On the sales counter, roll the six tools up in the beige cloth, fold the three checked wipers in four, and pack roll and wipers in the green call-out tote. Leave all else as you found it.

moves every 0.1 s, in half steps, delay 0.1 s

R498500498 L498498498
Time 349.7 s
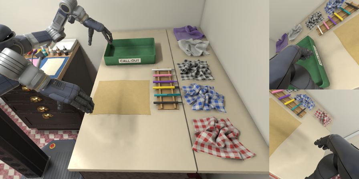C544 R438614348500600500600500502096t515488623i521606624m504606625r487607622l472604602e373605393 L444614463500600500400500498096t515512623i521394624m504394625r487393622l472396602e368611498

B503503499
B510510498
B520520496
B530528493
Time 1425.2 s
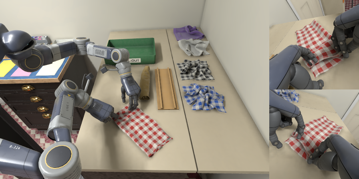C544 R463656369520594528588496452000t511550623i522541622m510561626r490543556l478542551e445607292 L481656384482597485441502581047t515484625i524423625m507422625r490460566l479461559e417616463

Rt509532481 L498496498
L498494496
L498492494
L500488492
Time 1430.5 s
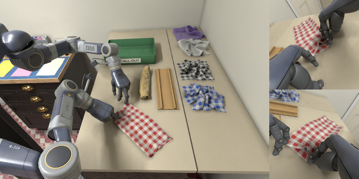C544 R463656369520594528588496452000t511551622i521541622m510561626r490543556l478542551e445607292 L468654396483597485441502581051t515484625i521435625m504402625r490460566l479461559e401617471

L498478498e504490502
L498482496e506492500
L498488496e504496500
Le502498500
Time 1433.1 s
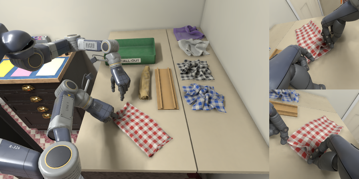C544 R463656369520594528588496452000t511551622i521541622m510561626r490543556l478542551e445607292 L469650395482597484441502581043t515494624i515415625m506457575r490460566l479461559e403615471

L504496492500498504500t499500500i500501500
L506498492t500498500i500501500
L506498492498500502500t500495499i500507499
L504498492498500502500t502479496i502522495m500500498r500500498l500500498
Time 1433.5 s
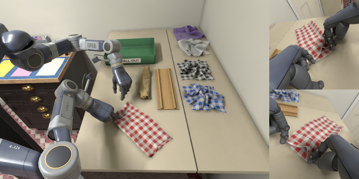C544 R463656369520594528588496452000t511551622i521541622m510561626r490543556l478542551e445607292 L470650394480597484440501580033t515487625i515422625m506457574r490460566l479461559e406614470

L504498492t500498500i499500500m500500501r500500501l500500501
L504496492500500502500i499493501m500500501r500500501l500500501
L504496490498498504500
L506498488
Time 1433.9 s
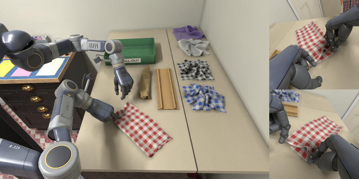C544 R463656369520594528588496452000t511551622i521541622m510561626r490543556l478542551e445607292 L472649393478596483440501580021t515478624i515428625m506457574r490460566l479461559e408614469

L511500486500500502500
L513502482500498504500
L513502478498498504500
L513504478498498502500e520498489
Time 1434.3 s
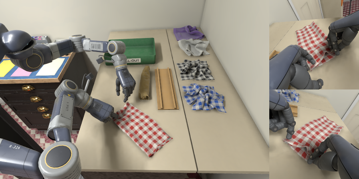C544 R463656369520594528588496452000t511551622i521541622m510561626r490543556l478542551e445607292 L475650389475595481439500579027t515482625i515424625m506457574r490460566l479461560e413615466

L513504478498498502500e520496489
L513502478500498504500
L515502479500498504500
L515504479498498502500
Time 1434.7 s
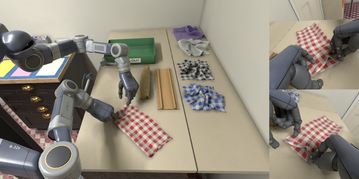C544 R463656369520594528588496452000t511551622i521541622m510561626r490543556l478542551e445607292 L478650385473594480438499579027t515482625i515424625m506457574r490460566l479461560e416614464

L513504478498498502500
L513504478498498504500
L513504480
L509504482500498502500
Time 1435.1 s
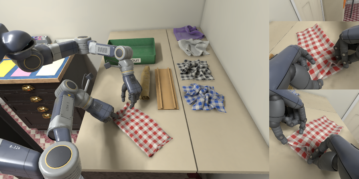C544 R463656369520594528588496452000t511551622i521541622m510561626r490543556l478542551e445607292 L481651381471593478437498578027t515482625i515424625m506457574r490460566l479461560e421614461

L506506488
L502508494
L500508496
L498508496
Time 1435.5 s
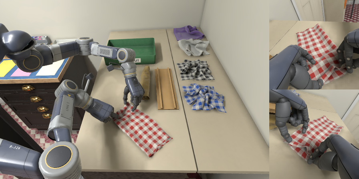C544 R463656369520594528588496452000t511551622i521541622m510561626r490543556l478542551e445607292 L483653379470593478436498577027t515482625i515424625m506457574r490460566l479461560e423615459

L498510496
L498510496
L498508498
L498508498
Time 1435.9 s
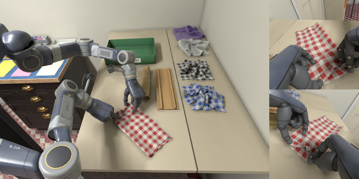C544 R463656369520594528588496452000t511551622i521541622m510561626r490543556l478542551e445607292 L483656378470593478436498577027t515482625i515424625m506457574r490460566l479461560e423617458

L498506498
L498504498
L498502498500500500500
Le504496498
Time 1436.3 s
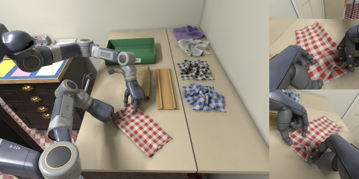C544 R463656369520594528588496452000t511551622i521541622m510561626r490543556l478542551e445607292 L484657378470593478436498577027t515482625i515424625m506457574r490460566l479461560e423617458

L498498498
hold
hold
L496502498
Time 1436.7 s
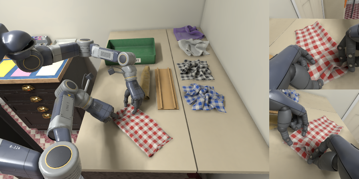C544 R463656369520594528588496452000t511551622i521541622m510561626r490543556l478542551e445607292 L484657378470593478436498577027t515482625i515424625m506457574r490460566l479461560e423617458

L496504496
L496506496
L494508496
hold
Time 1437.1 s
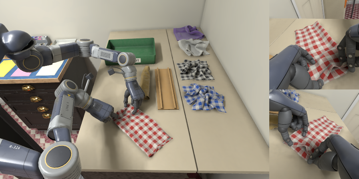C544 R463656369520594528588496452000t511551622i521541622m510561626r490543556l478542551e445607292 L483658378470593478436498577028t515483625i515424625m506457574r490460566l479461560e423617458

L496508498
hold
Li500499501
Lt499500500
hold
Lt499497500i500502500
Lt499495500i500506500
hold
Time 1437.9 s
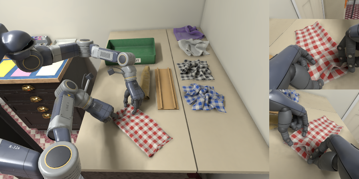C544 R463656369520594528588496452000t511551622i521541622m510561626r490543556l478542551e445607292 L483657378471593477436499577027t516482625i515425626m506457574r490460566l479461560e422617458

Lt499495500i500506500
Lt499495500i500506500
Lt499495500i500506500
Lt499495500i500507500
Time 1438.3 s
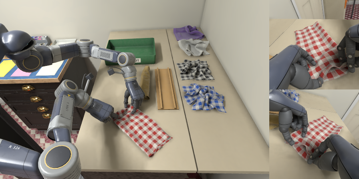C544 R463656369520594528588496452000t511551622i521541622m510561626r490543556l478542551e445607292 L483657378470593477436499577020t516478625i515429626m506457574r490460566l479461560e423617458

L496508500t499495499i500507499
Lt499494499i500508499
Li500507500
Li500505500
